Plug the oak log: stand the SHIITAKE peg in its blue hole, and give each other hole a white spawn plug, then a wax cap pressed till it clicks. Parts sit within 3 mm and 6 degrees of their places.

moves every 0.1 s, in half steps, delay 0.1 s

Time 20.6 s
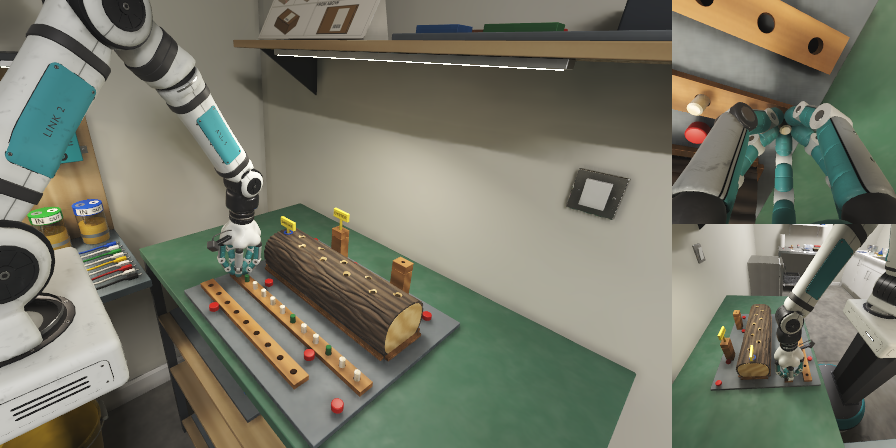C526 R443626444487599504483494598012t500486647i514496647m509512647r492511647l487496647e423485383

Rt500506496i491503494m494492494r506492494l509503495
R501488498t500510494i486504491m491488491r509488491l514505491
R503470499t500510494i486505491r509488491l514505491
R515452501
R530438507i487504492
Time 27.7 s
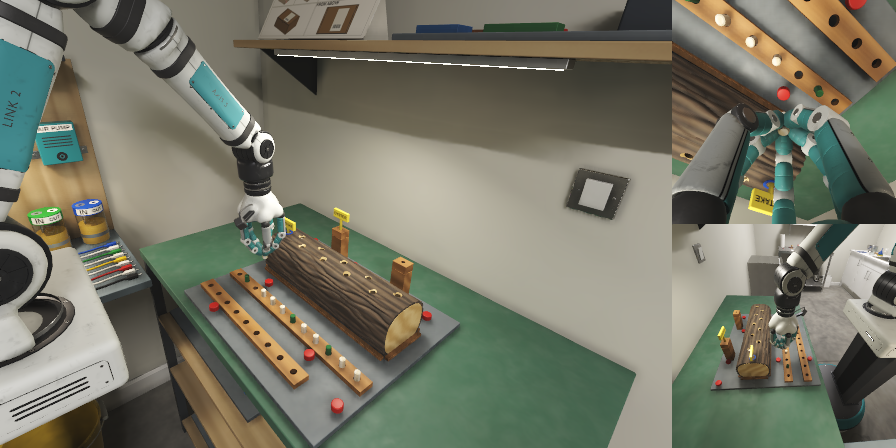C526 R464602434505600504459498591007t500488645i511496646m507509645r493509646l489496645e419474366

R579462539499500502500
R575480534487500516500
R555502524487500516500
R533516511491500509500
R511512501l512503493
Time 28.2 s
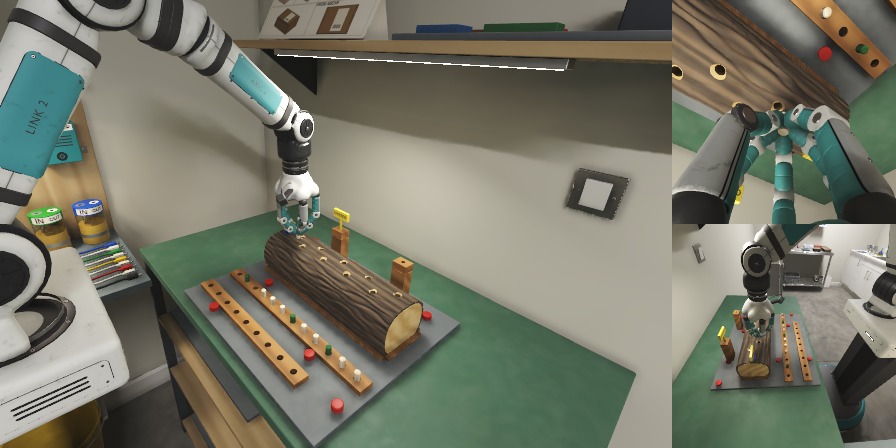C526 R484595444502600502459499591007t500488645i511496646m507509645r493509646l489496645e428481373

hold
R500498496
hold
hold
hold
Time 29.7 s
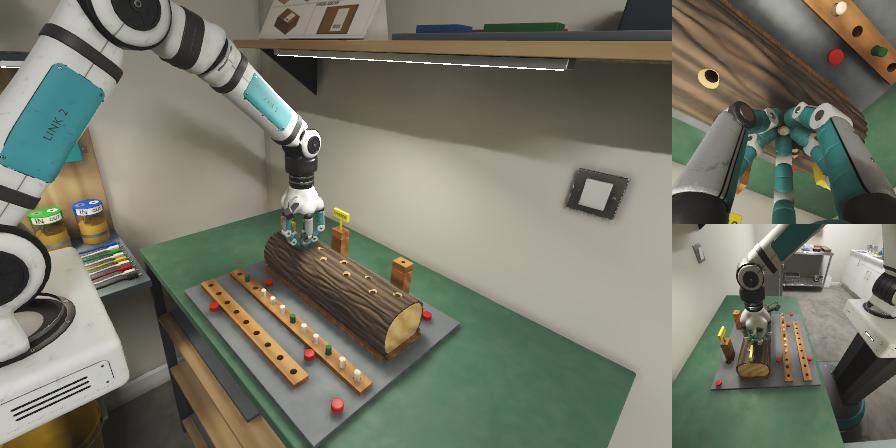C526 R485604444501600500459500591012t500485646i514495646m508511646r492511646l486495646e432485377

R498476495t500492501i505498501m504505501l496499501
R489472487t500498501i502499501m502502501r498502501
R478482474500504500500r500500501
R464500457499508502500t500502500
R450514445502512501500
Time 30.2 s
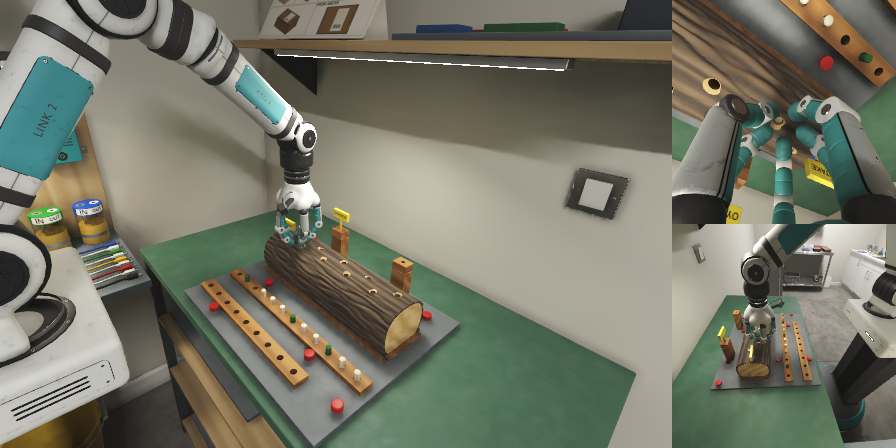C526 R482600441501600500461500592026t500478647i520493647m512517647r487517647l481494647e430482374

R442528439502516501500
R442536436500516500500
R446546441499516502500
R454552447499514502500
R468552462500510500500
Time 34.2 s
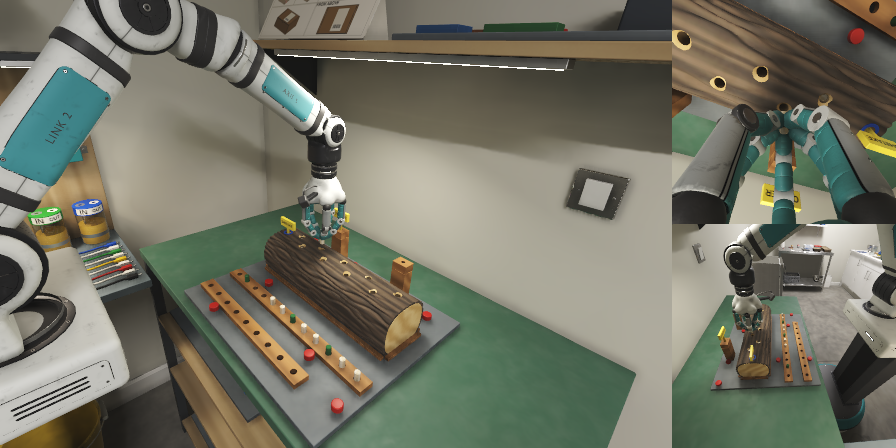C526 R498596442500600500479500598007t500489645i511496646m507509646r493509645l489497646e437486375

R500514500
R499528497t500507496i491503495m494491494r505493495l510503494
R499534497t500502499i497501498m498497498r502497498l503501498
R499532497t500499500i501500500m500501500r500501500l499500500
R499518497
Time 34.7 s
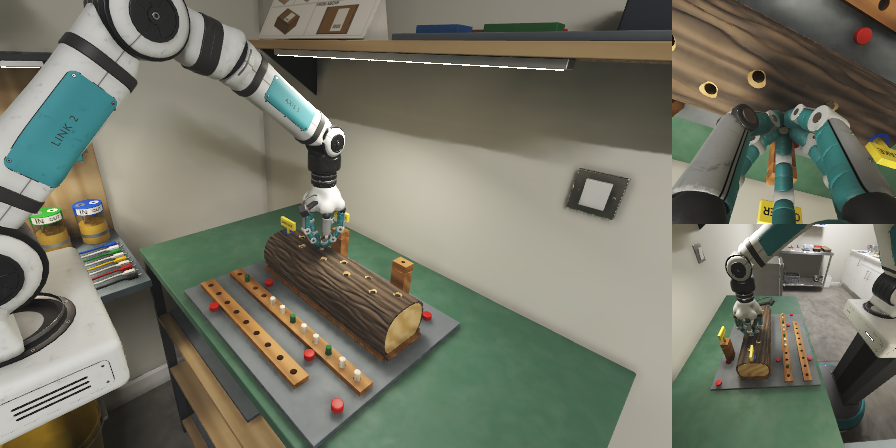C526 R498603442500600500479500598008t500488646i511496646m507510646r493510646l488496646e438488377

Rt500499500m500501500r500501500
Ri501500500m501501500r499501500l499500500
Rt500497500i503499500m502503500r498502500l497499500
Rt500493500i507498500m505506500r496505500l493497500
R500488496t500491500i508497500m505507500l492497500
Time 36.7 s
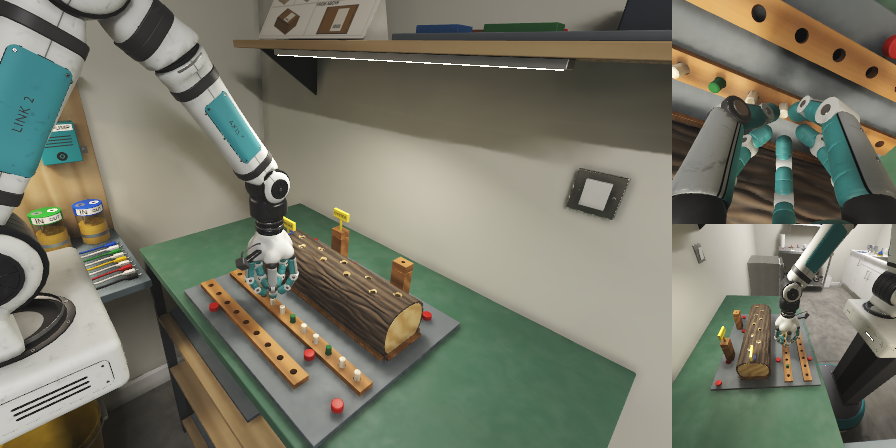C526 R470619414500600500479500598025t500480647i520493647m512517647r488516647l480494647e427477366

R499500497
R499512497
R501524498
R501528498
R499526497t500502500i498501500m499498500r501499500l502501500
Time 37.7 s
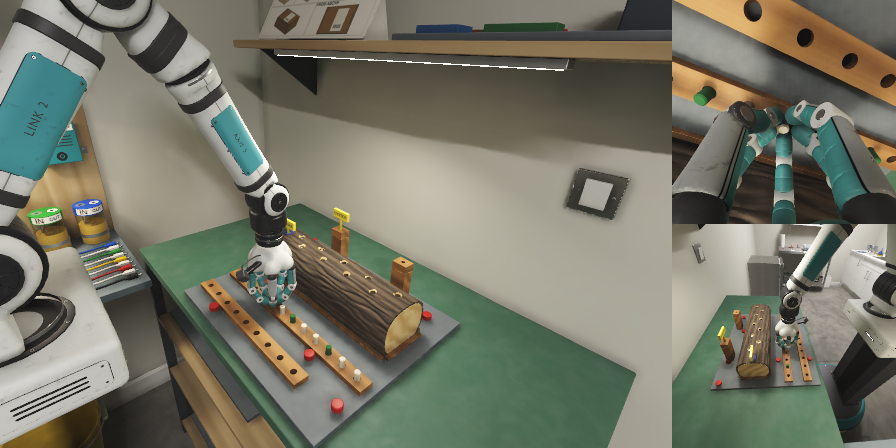C526 R470626414500600500479500598014t500485647i515495647m509513647r491512647l485496647e430480370

Rt500504498i494502497m497495497r503495497l506501497
R501496498t500507495i489503493m494491493r506491493l511503493
R500484496t500510494i486504491m491488491r509488491l514505491
R502468492t500510494
R516454484i487504492m492489492l513505492
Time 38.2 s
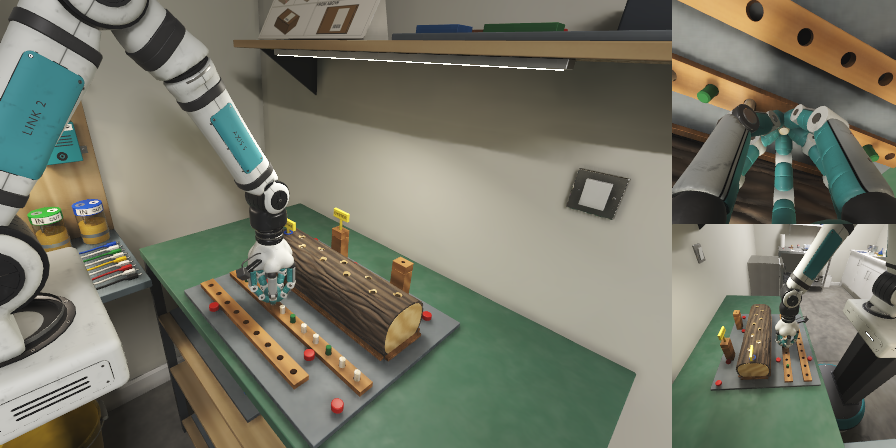C526 R470624414500600500479500598007t500489646i511497646m507509646r493509646l489496646e430479369

R531444481r508489492
R550434493
R564426512
R570428527
R570432539
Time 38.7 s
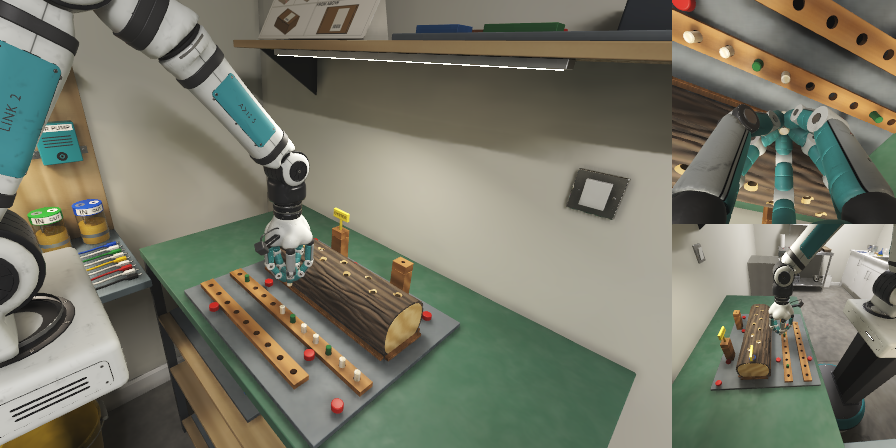C526 R482607414500600501479500598007t500489646i511497646m507509646r493509646l489497646e427476362

R567442548
R561454554
R545478550
R527498538
R513504518
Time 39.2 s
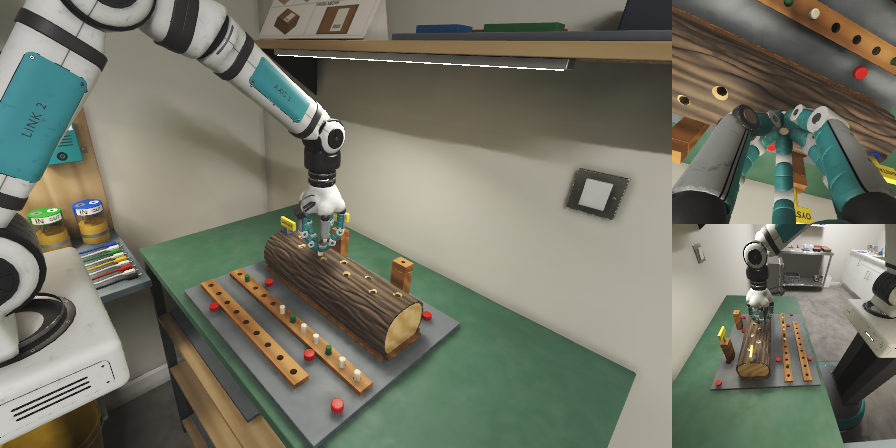C526 R498596427500600500479500598007t500489646i511497646m507509646r493509646l489497646e433480367

R503500504
hold
hold
R499512497
R499526497t500507496i490503494m494491494r506492494l510504494
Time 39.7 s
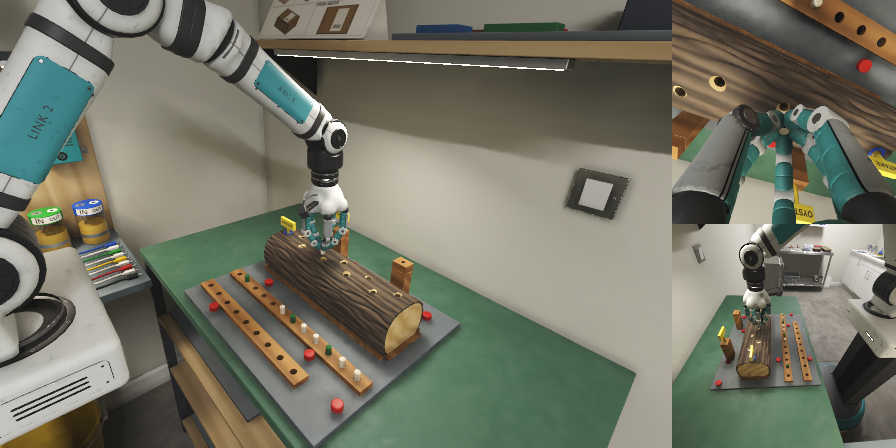C526 R499597429500600500479500598007t500489646i511497646m507509646r493509646l489497646e435481369

R499532497t500502499i497501498m498497498r502497498l503501498
R499528497t500499500i501500500m500501500r500501500l499500500
R499516497
Rt500499500m500501500r500501500
Ri501500500m500500499r499500500l499500500
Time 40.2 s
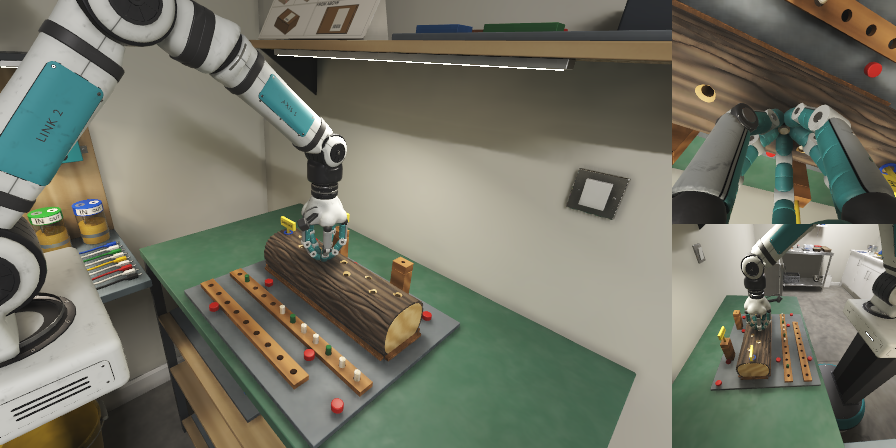C526 R499603429500600500479500598010t500487646i512496646m508511647r492511646l487496646e437484371

Rt500497499i503499499m502502499r498502499l497499499
Rt500494500i507497500m504506500r496505500l493498500
R499490497t500494500i506498500l494498500
R498476495m503504501
R489474487
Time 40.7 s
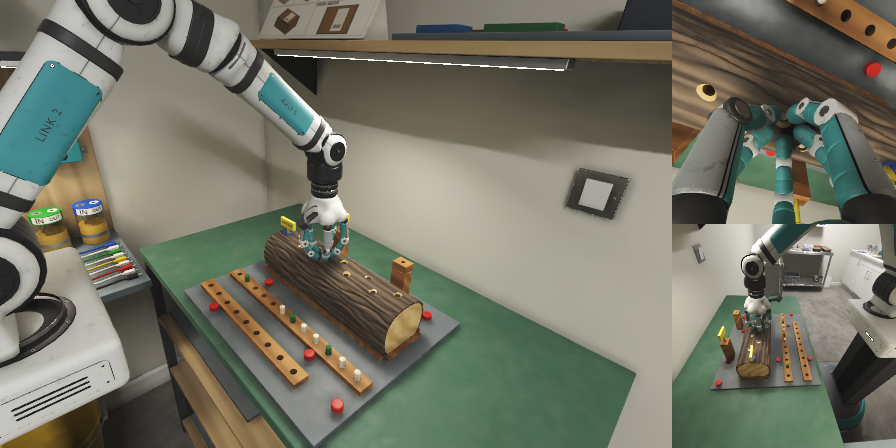C526 R499602429500600500479500598022t500481646i518494646m511516646r489515646l482494646e437483370

R476484473
R463500459
R450516445
R442530439
R441538438
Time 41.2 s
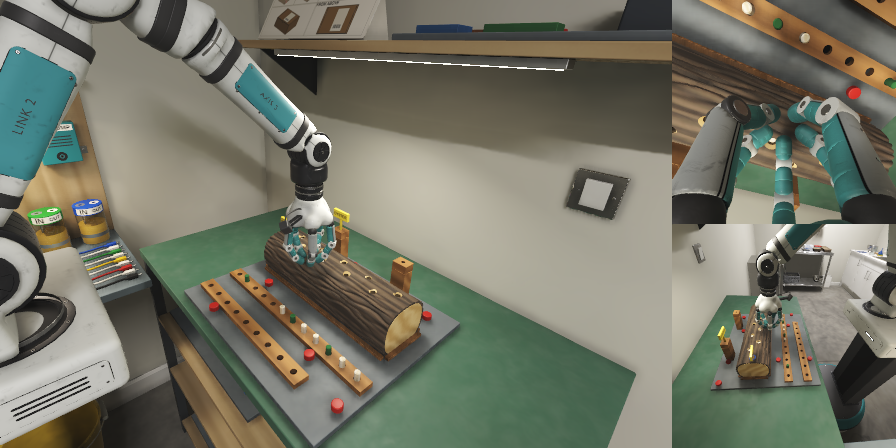C526 R489602419501600500479500598024t500480646i519494646m512516646r488516646l481494646e431478365

R445548442t500499500
R453556449
R467554464
R484546480
R493530492
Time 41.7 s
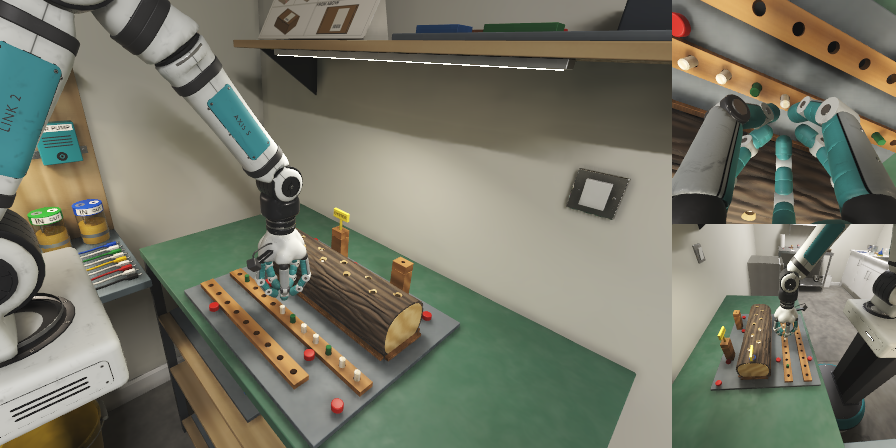C526 R477616407500600500479500598024t500479646i519494646m512516646r488516646l481494646e428476361

hold
hold
R499500497
R499512497
R501524498
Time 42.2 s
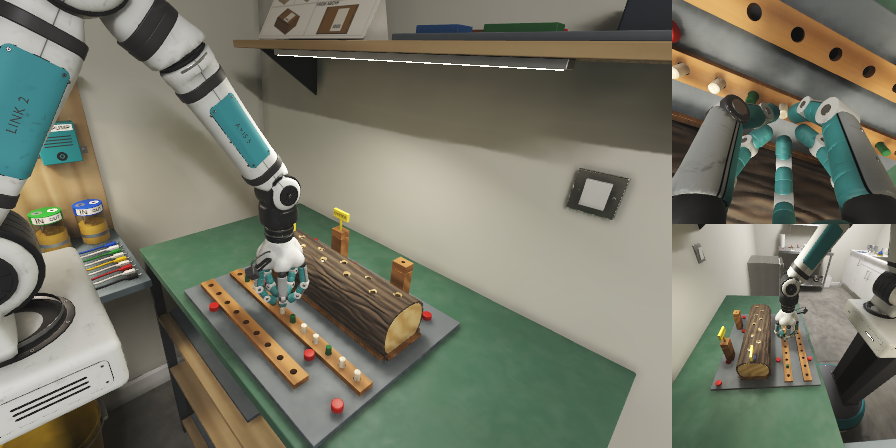C526 R477619407500600500479500598024t500479646i519494646m512516647r488516646l481494646e430477363

R501528498
R500526496t500501500i499500500m499499500r501499500l501500500
R500516496500500500500t500504500i496501500m497496500r503496500l504501500
R499506497t500508500i493502500l507502500
Ri496501500m497496500r503496500l504501500
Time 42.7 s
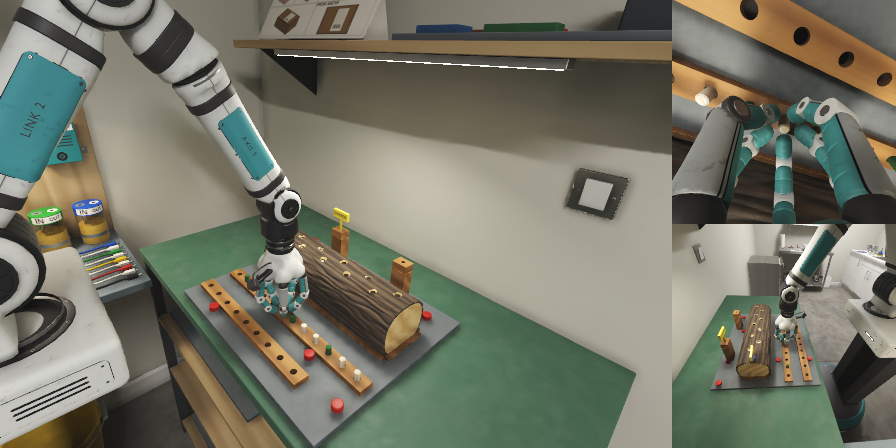C526 R477625407500600500479500598020t500482646i517494646m510515647r489514647l482494646e433480366

Ri496502500m497496500r503496500l505501500
Rt500504500i496502500m497496500r503496500l504501500
Rt500502499i496501498m498497498r502497498l504501498
R499496497t500506497i491503495m495493495r505493495l508503495
R496482498t500509494i487504491m492488491r508489491l513504491
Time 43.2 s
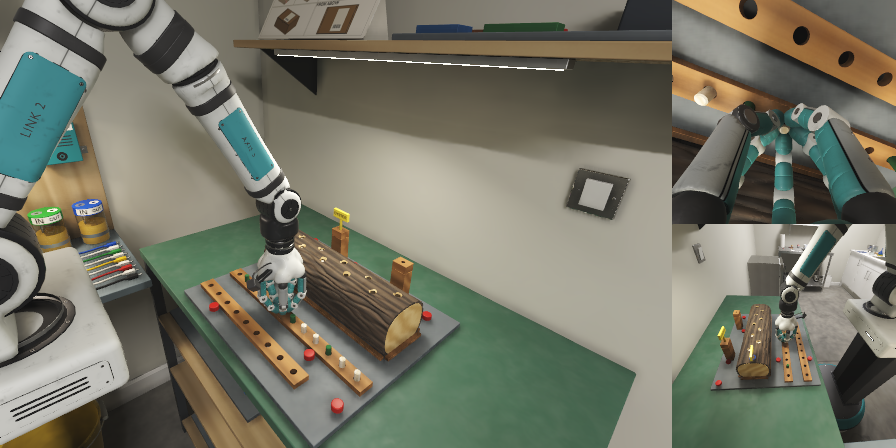C526 R477626407500600500479500598009t500488646i512496646m508511647r492510647l488496646e434480367

R497466501t500509494i487504492m492488491r509489491l513504492
R495452513m492489492r508489492l512504493
R501444528l511504493
R520432538504500497500
R542424544507500492500
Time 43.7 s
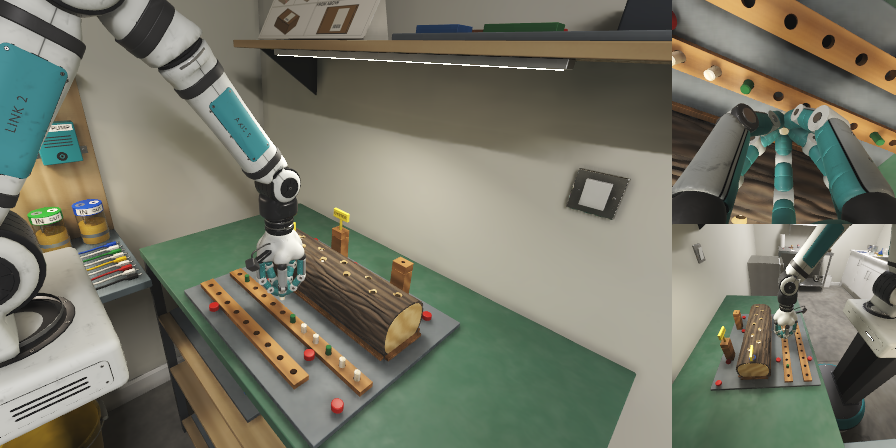C526 R477615411501600500479500598007t500489645i511497645m507509646r493509645l489496645e429476363

R557424541511500488500
R567428539515500485500
R576436535510500490500
R583446532
R590464527494500506500
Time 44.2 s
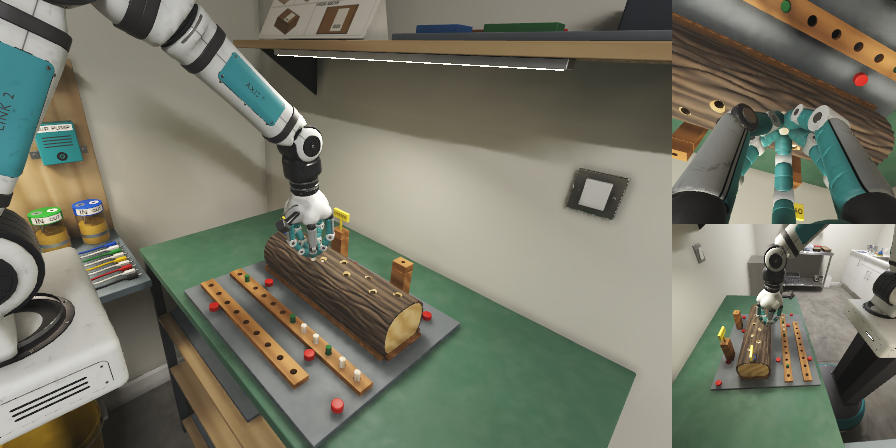C526 R495596423510599509479493597007t500489645i511497645m507509646r493509645l489496645e426475360

R587484520488500514500
R564510512488500514500
R537526504491500509500
R513518498495500504500
R502504496
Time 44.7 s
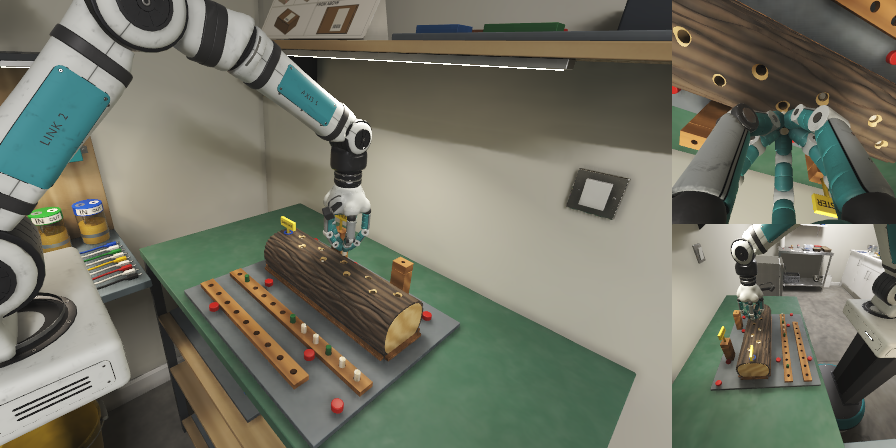C526 R512596427500600500479500598007t500489645i511497645m507509646r493509645l489496645e441485369

hold
hold
R499512497
R499526497t500507497i491503495m494492495r506493495l508503496
R501532498t500502498i497501498m498497498r502497498l503501498
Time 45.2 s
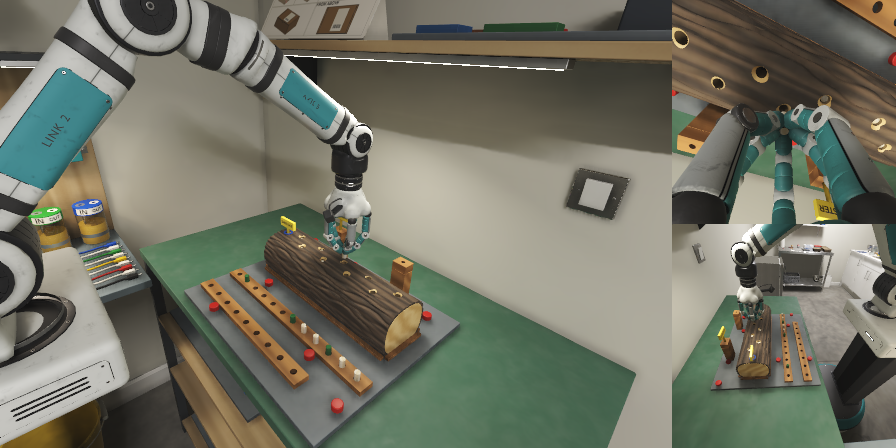C526 R512598427500600500479500598007t500489645i511497645m507509646r493509645l489496645e442486370

R499530497t500499500i501500500m500501500r500501500l499500500
R499518497
Rt500499500m500501500r500501500
Ri501500500m501500500r499500500l499500500
Rt500497499i503499499m502502499r498502499l497499499
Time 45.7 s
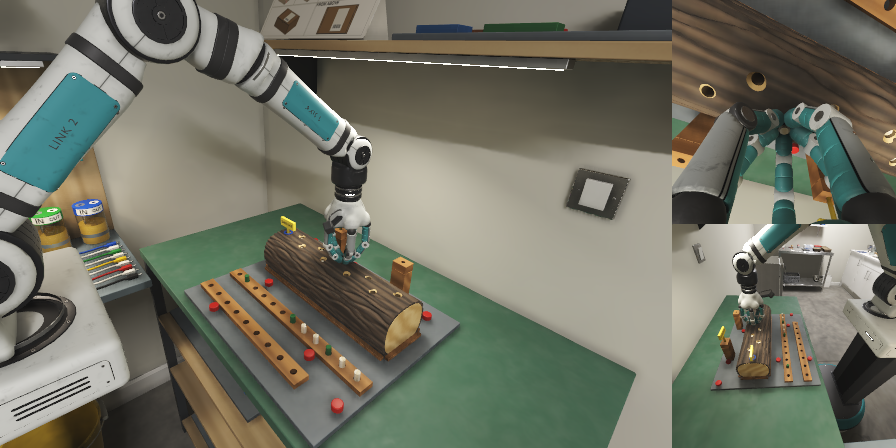C526 R512603427500600500479500598011t500487645i512496646m508511646r492511646l487496646e444488371

Rt500494500i506498500m504505500r497504500l494498500
R499486497t500494501r497505500
R498466495500498500500i504498501r498504501l496499501
R488460480500496500500t500498501i502499501l498499501
R475472459500496500500
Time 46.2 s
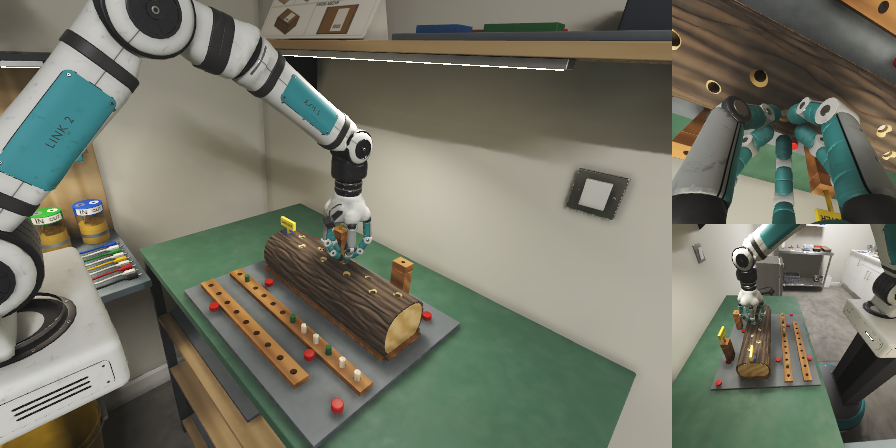C526 R511599426500600500478500598023t500481646i518494646m512516646r489516646l482494646e443487370

R462496436500492500500i501500501l499500501
R453516419500488500500
R447532409500484500500
R447542409500484500500
R449552415500486500500
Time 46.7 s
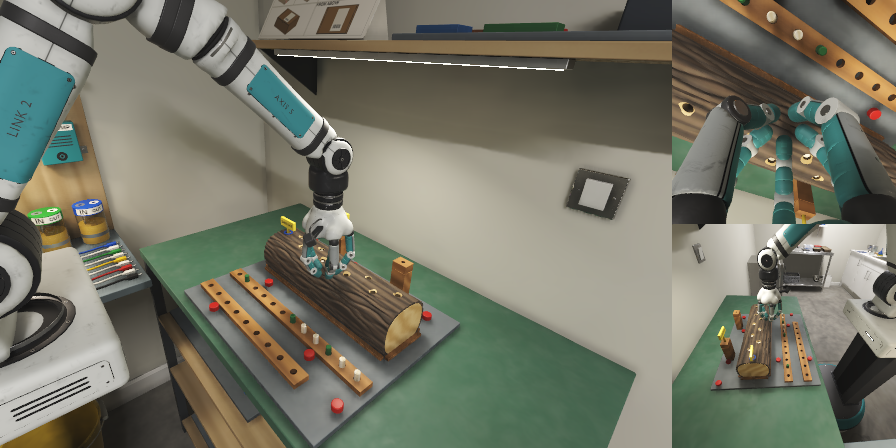C526 R500602407500600500468500595024t500480646i519494647m512516646r489516646l481494647e435478361

R454560422500486500500
R466560442499488502500
R480554466
R492538486500498500500
R497516494
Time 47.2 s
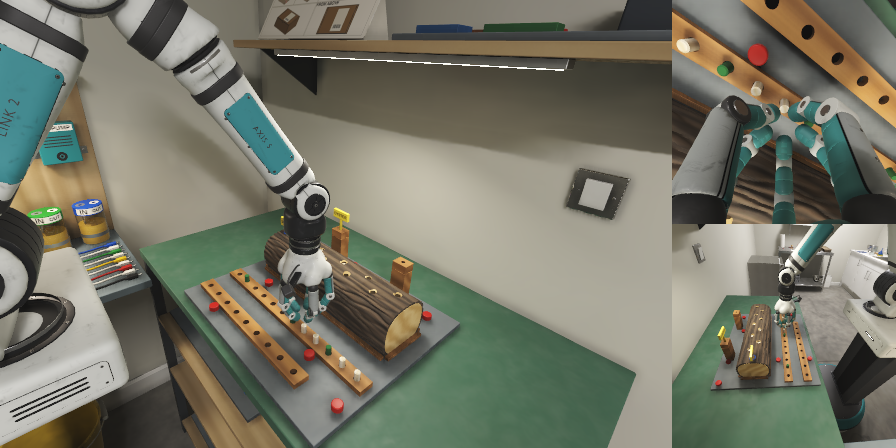C526 R491618392500600500459500591024t500480646i519494647m512516646r489516646l481494647e434477357

hold
hold
R500500500
R500512500
R501524498
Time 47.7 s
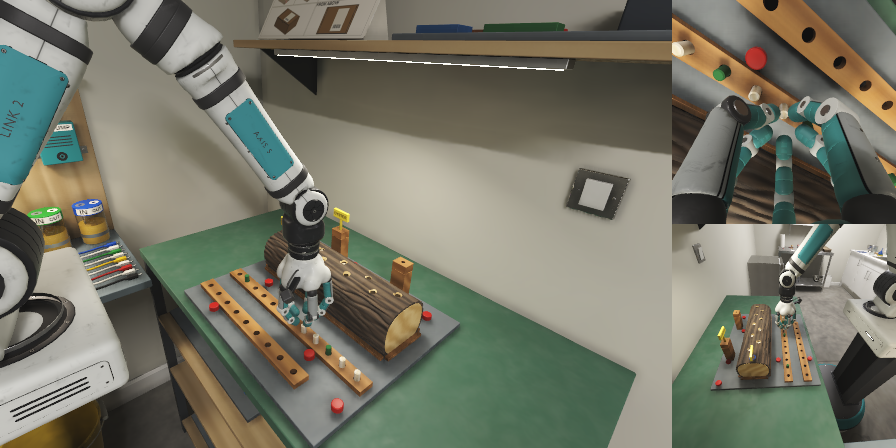C526 R490619392500600500459500591024t500480646i519494647m512516646r489516646l481494647e435477357

R501528498
R499526497t500501500i498501500m499499500r500499500l502500500
R498516499t500505500i495502500m497496500r502496500l505501500
Rm495494500
R499500497t500505500i494501500m497496500r503497500l505502500
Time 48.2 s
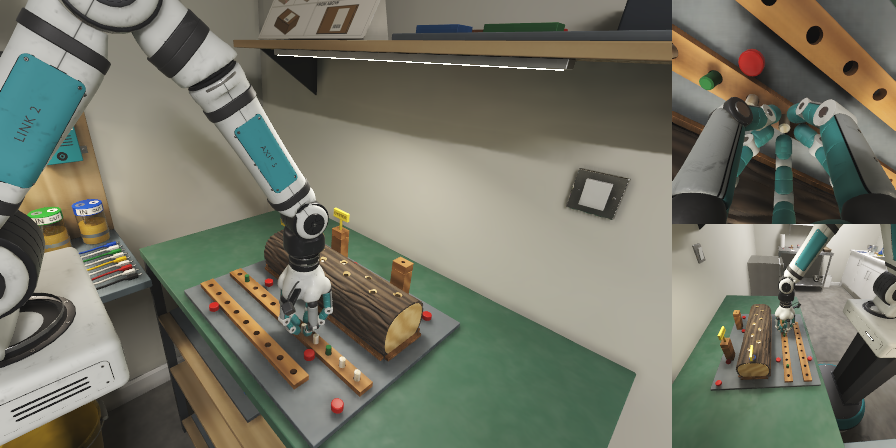C526 R491626392500600500459500591019t500483646i517495647m510514647r489514646l483494647e440480360

Rt500505500i494501500m497496500r503496500l505502500
Rt500504500m498497500r503497500l505502500
Rt500502500i498501499m499498500r502498500l502501499
R498494499t500503498i493502496m496495496r503496497l506502496
R500474500t500507495i488504492m493490492r506491493l512504492
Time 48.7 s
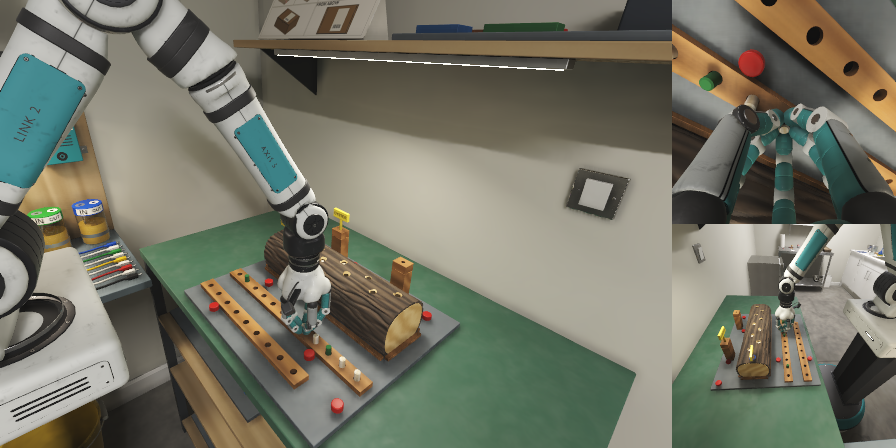C526 R491626392500600500459500591010t500487647i512496647m508511647r492511647l487496647e440480360

R503448499t500510494i484505490m491487490r508488491l515505491
R515422506i486505491m492488492
R528406515501500498500m492489492
R538416523509500489500
R544434529516500484500l514504492
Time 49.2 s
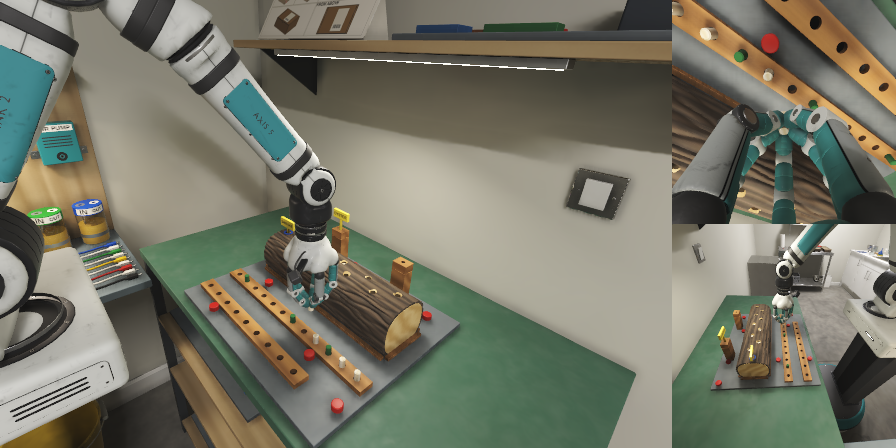C526 R495608395502600502459499591007t500489646i510496646m507509646r493510645l489496646e432475355

R554448539505500496500
R563458551490500510500
R566470562489500512500
R561478563493500508500
R531490547
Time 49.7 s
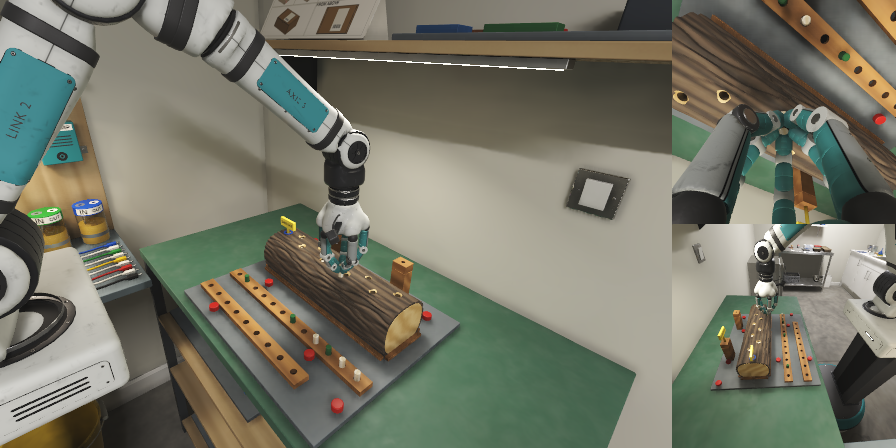C526 R511596408501600501459500591007t500489646i510496646m507509646r493510645l489496646e436478359

R503502527
R491504511
hold
hold
hold
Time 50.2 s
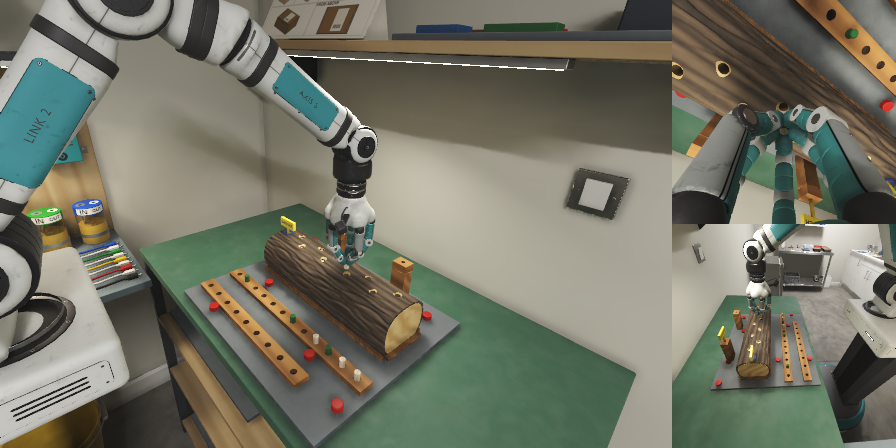C526 R513596414500600500459500591007t500489646i510496646m507509646r493510645l489496646e440482363

R499512497
R499524497t500507496i490504494m494492494r506492495l511503494
R499532497t500502499i496501498m498497498r502497498l504501498
R501530498t500499500i501500500m500501500r499500500l499500500
R499518497
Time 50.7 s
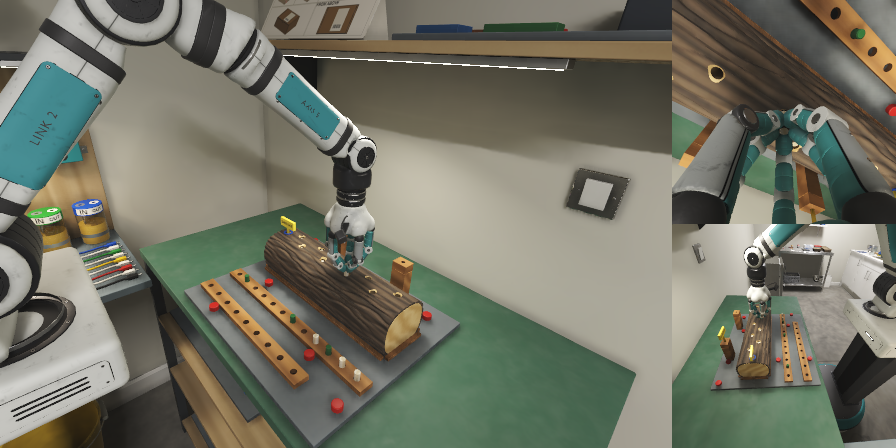C526 R513602414500600500459500591008t500488646i511496646m507510646r493510646l488496647e442483365

Rt500499500m500501500r500500499
Ri501500499m501500499r500501499l499500499
Rt500497499i503499499m502502499r498503499l497499499
Rt500493500i508497500m504505500r496506500l493498500
R499488497r496505501
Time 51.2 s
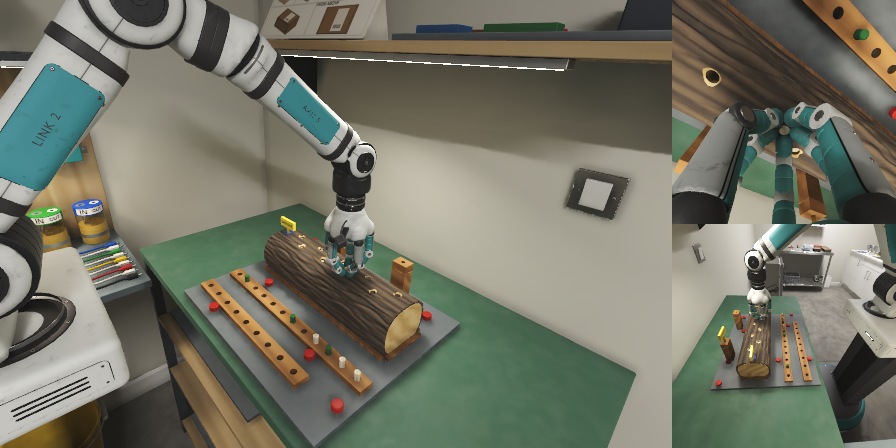C526 R513603414500600500459500591013t500485646i513496646m509512645r491512645l486496646e443484365

R498474495i505499501m503504501r498503501
R494474483500502500500r499501501
R483486465500504500500
R473502446500508500500
R463516430500512500500
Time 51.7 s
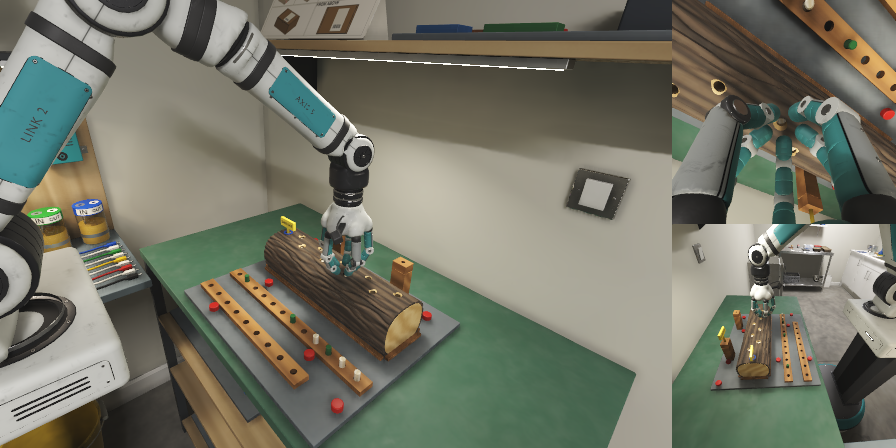C526 R510600409500600500461500592024t500480646i520494647m512516646r488516646l480494647e440481362

R459530421500514500500
R459538421500516500500
R463546427499516502500
R465554435499516502500
R476554452500512500500
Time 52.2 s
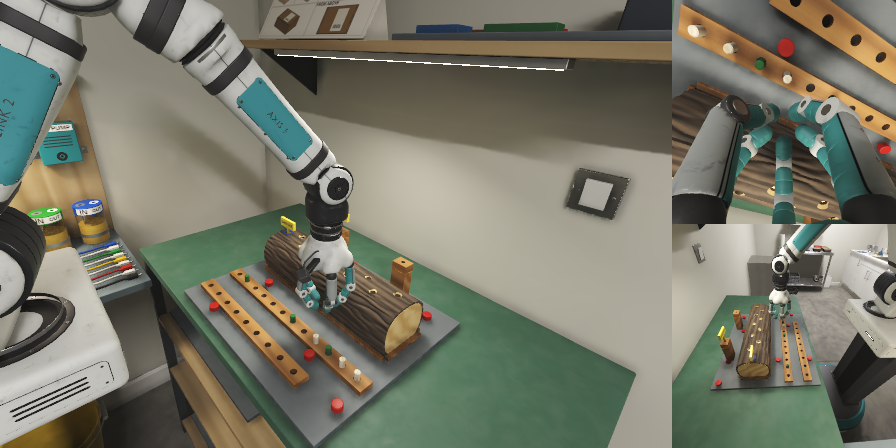C526 R500610389500600500474500597024t500480646i520494647m512516646r488516646l480494647e435477355

R487546474
R494530490500502500500
R497514496
hold
hold
